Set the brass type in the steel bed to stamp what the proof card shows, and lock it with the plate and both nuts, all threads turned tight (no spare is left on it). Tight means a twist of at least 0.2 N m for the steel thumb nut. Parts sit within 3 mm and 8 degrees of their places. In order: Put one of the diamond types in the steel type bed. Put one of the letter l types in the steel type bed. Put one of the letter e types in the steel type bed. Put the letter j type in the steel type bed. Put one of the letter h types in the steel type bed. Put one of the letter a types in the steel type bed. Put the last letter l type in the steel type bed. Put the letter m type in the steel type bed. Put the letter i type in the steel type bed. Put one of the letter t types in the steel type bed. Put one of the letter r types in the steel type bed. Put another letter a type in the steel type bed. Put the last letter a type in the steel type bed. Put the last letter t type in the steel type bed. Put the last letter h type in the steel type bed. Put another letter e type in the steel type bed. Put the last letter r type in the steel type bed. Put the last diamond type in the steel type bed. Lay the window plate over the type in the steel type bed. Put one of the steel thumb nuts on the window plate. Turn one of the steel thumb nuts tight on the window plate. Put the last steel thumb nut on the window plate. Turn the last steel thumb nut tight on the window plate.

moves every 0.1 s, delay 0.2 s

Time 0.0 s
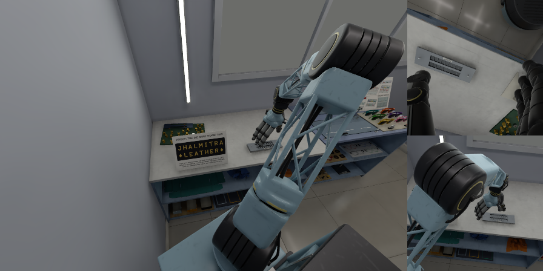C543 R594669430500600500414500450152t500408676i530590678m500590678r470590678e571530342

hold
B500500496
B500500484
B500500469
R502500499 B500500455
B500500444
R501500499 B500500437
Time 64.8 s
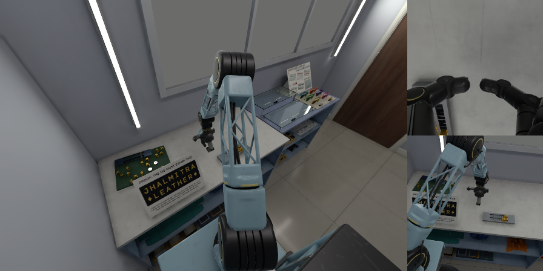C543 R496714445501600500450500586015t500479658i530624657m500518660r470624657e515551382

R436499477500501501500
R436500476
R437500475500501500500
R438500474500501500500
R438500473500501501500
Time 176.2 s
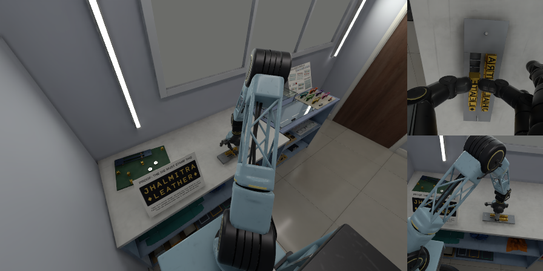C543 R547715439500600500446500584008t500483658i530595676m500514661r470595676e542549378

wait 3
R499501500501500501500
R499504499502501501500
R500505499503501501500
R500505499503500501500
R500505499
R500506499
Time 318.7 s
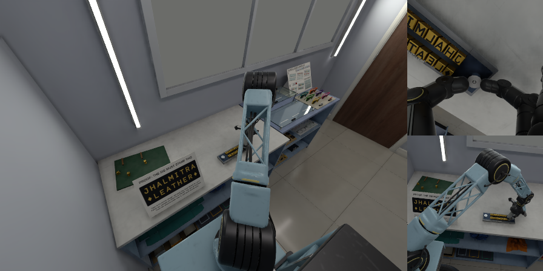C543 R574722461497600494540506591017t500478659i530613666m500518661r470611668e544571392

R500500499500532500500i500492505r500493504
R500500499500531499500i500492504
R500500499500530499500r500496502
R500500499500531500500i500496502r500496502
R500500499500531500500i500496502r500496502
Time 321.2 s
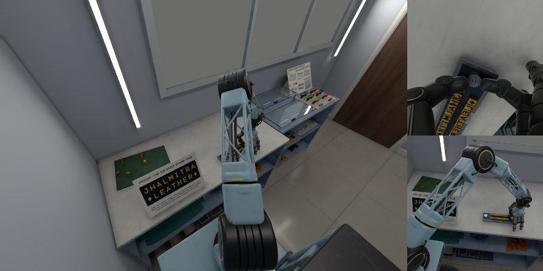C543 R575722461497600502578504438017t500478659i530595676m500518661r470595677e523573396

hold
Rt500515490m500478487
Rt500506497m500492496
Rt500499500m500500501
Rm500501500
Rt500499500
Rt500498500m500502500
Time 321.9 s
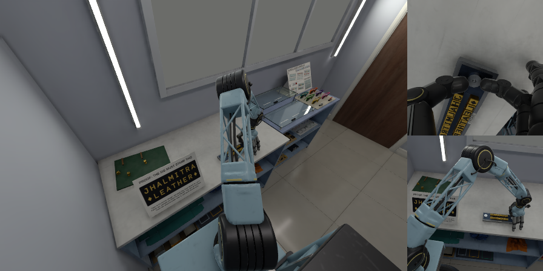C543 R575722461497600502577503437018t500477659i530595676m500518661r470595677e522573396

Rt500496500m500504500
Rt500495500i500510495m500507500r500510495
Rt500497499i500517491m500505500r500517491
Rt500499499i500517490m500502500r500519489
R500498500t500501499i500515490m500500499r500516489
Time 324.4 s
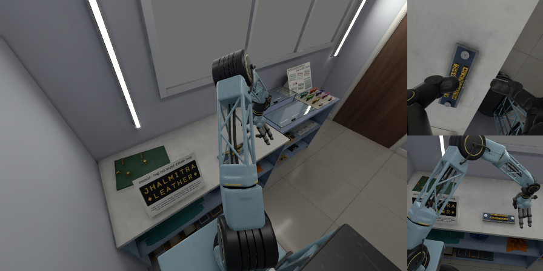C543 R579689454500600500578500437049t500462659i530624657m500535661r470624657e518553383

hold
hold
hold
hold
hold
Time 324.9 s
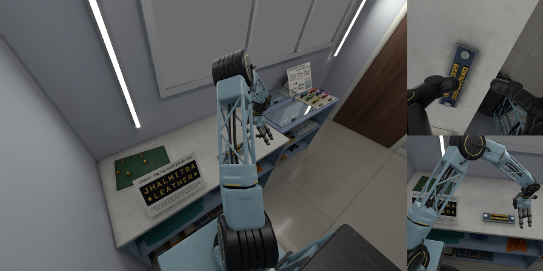C543 R579689454500600500578500437049t500462659i530624657m500535661r470624657e518553383

done
